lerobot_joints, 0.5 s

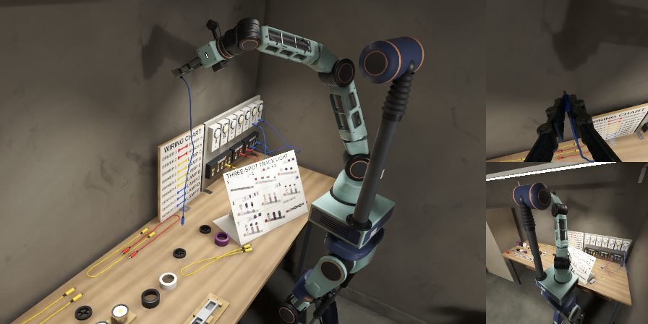R joints -34 21 38 59 -58 70 57, 508 457 681, 81 18 -56, 22 -98 0, 11. Torso joints 425. Base. Camera -433 1258 1036, 55 -69 -48, -74 -67 10
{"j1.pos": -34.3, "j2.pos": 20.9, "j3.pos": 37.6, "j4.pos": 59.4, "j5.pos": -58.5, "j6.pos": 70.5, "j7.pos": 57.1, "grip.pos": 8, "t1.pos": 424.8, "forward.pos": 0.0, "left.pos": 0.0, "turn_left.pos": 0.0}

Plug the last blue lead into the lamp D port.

{"j1.pos": -34.1, "j2.pos": 20.6, "j3.pos": 37.7, "j4.pos": 59.8, "j5.pos": -58.3, "j6.pos": 70.4, "j7.pos": 57.2, "grip.pos": 0, "t1.pos": 424.8, "forward.pos": -10.1, "left.pos": -14.4, "turn_left.pos": 0.0}
